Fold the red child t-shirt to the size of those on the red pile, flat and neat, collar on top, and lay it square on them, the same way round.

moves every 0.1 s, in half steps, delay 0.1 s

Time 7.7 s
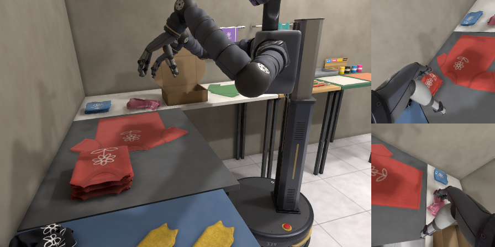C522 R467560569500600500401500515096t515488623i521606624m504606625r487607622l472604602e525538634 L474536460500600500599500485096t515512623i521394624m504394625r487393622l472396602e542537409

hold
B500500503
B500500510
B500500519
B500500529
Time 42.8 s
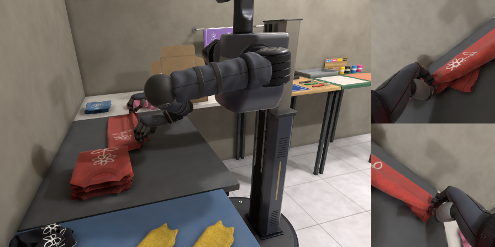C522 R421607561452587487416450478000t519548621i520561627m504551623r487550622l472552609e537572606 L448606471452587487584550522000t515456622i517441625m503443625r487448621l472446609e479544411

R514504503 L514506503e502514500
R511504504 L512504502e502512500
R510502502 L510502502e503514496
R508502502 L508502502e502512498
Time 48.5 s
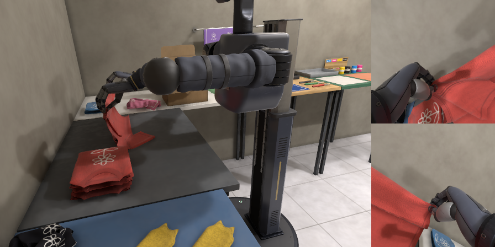C522 R395570554428567482435426483000t519549621i520562627m504551623r487550622l472552609e515575603 L418569463454588487585548523000t515456622i517441625m503443625r487448621l472446609e482528396

R494494499500500502500 L492494498
R498498500
hold
hold
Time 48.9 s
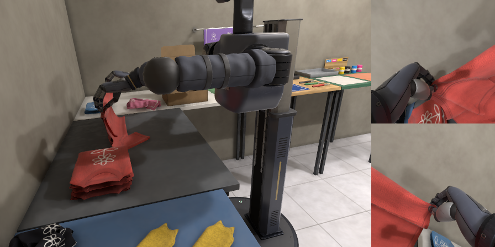C522 R394569554428567481436425483000t519549621i520562627m504551623r487550622l472552609e514575602 L417568463454588488585548523000t515456622i517441625m503443625r487448621l472446609e482528397

hold
L500500498
L500500498500500498500
hold
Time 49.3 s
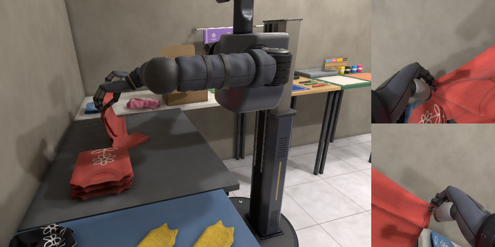C522 R394569554428567481436425483000t519549621i520562627m504551623r487550622l472552609e514575602 L417568463454588488585547523000t515456622i517441625m503443625r487448621l472446609e482528396

hold
hold
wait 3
R504500501 L504500501e500494502
R508502502500500502500 L510502502e500494502
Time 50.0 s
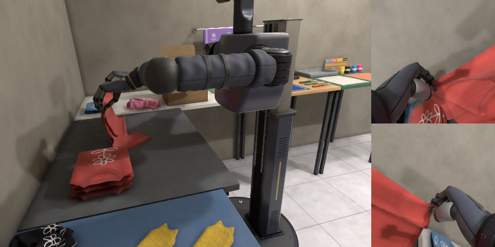C522 R394569554428567482436425483000t519549621i520562627m504551623r487550622l472552609e514575602 L417568463455588488585547523000t515456622i517441625m503443625r487448621l472446609e482528396

R514504503 L514504503
R516506503500500502500 L518504504
R520508504499500504500 L522508504
R523512505499500504500 L525510507
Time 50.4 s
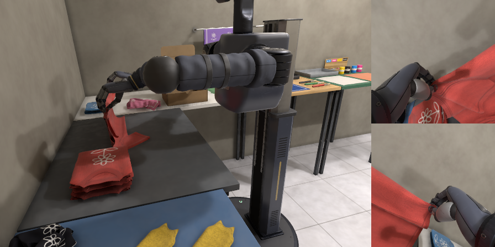C522 R397570555427565481437424483000t519549621i520562627m504551623r487550622l472552609e518577602 L420569463455588488585547523000t515456622i517441625m503443625r487448621l472446609e482528396

R529514508499500504500 L531514508
R533516509499500506500 L535516509
R535522509497500505500 L537520510e497510504
R535524507497500505500 L539522508e496508507
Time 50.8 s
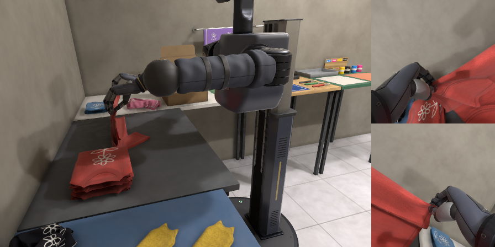C522 R404574556424562481440422484000t519549621i520562627m504551623r487550622l472552609e528581601 L427572465455588488585547523000t515456622i517441625m503443625r487448621l472446609e482531397

R535528507499500506500 L539526510e494510509
R533530509499500506500 L535530509
R531528508499500506500 L531530508
R527526508499500506500 L529528506500500498500
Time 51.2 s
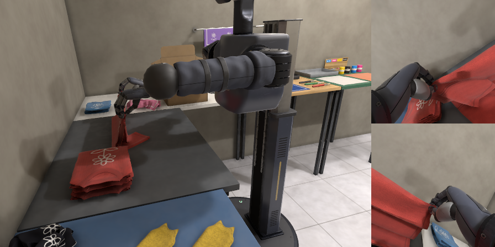C522 R411580558422559480443419485000t519549621i520562627m504552623r487550622l472552609e538585598 L435579467455588488585547523000t515456622i517441625m503443625r487448621l472446609e481534400

R523526505499498504500 L523526505
R518524504499500504500 L520524504
R514520503497500504500 L515520505
R512514502 L511516504
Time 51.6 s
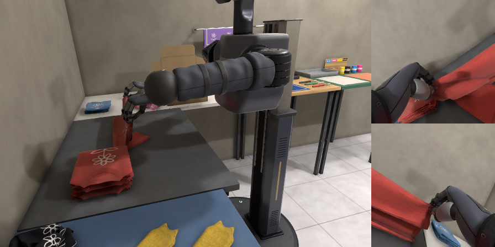C522 R416585559420556479446417486000t519549621i520562627m504551623r487550622l472552609e544586596 L440584469455589488585547523000t515456622i517441625m503443625r487448621l472446609e481538401

R508512502500500502500 L508512502
R506508501 L506508499
R502504500
hold
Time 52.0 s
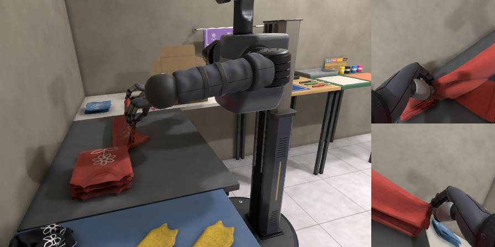C522 R418587560419554478447416486000t519549621i520562627m504551623r487550622l472552609e546587595 L442587469455589488585546523000t515456622i517441625m503443625r487448621l472446609e481540402

R500500500 L500500500
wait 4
R502502500 L502502500
R502506500 L504506501
R504508501 L506508501
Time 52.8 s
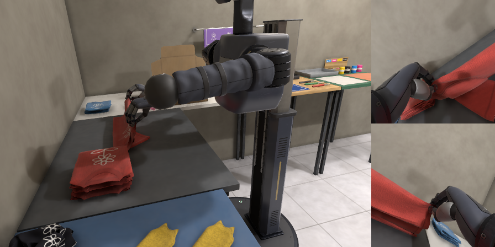C522 R418588560419555478447416486000t519549621i520562627m504551623r487550622l472552609e546587595 L442587469455589488585546523000t515456622i517441625m503443625r487448621l472446609e481540402

R504508501 L506510501e499500504
R506510501 L506510501
R506510501 L504508501
R504510501 L506510501
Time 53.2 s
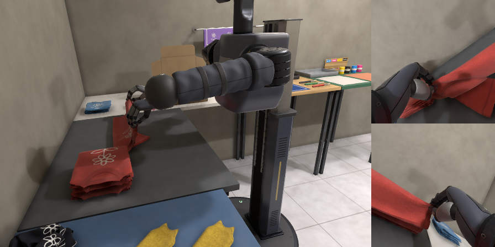C522 R419590560419555478447416486000t519549621i520562627m504551623r487550622l472552609e547587594 L443589470455589488585546523000t515456622i517441625m503443625r487448621l472446609e481541403

R504508501 L506510501
R506508501 L506510501
R506508501 L506508501
R506508501 L506508501
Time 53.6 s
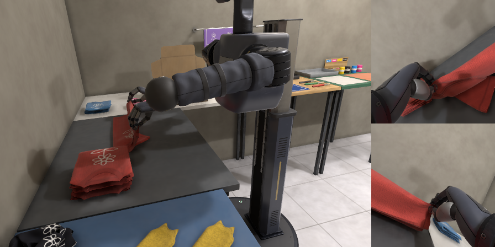C522 R420592560419555478447416486000t519549621i520562627m504551623r487550622l472552609e548587594 L445591470455589488586546523000t515456622i517441625m503443625r487448621l472446609e481542403

R505508503 L506508501
R504508503 L506510501
R504508501 L506510501
R506508501 L506508501
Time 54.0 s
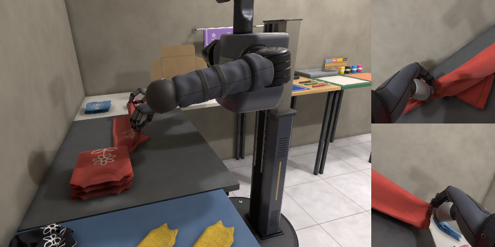C522 R421594561419555478447416486000t519549621i520562627m504551623r487550622l472552609e549587593 L446594470455589488585546523000t515456622i517441625m503443625r487448621l472446609e481544404

R506508501 L506508501
R506508501 L508508502
R506508501 L508508502
R506508501 L507510504
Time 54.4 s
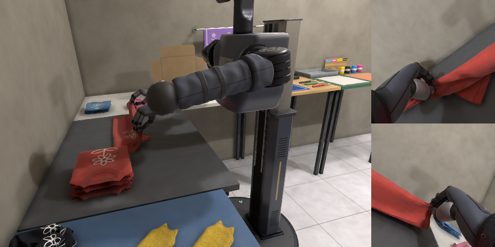C522 R422596561419555478447416486000t519549621i520562627m504551623r487550622l472552609e551587593 L447595471455589488585546523000t515456622i517441625m503443625r487448621l472446609e481545405

R506508501 L505510503
R506508501 L506508501
R508508502 L508508500
R508508502500500498500 L508508502e499500506
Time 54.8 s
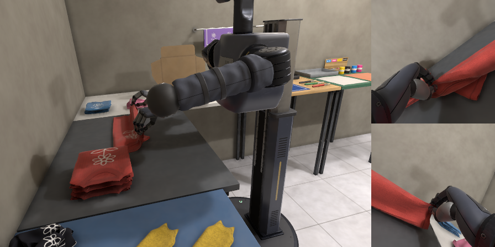C522 R423598562419555478447416486000t519549621i520562627m504551623r487550622l472552609e552587592 L449597471455589488585546523000t515456622i517441625m503443625r487448621l472446609e481547405

R506508501 L508508502
R506508501 L506508501
R506508501 L508508502
R506506501500500498500 L508508502
